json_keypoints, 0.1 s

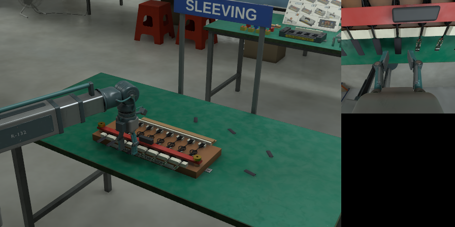R 613 114 56, -2 -1 -100, 55 -84 0, 47. Base. Camera 186 -1218 903, 37 81 -45, 91 -41 1
{"arm": {"points": [614.9, 115.1, 176.2, 594.7, 141.9, 56.2, 631.3, 85.5, 56.3]}, "base": [0.0, 0.0, 0.000]}

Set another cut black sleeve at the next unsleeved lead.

{"arm": {"points": [629.7, 122.5, 207.2, 610.7, 150.2, 87.2, 644.8, 92.3, 87.3]}}
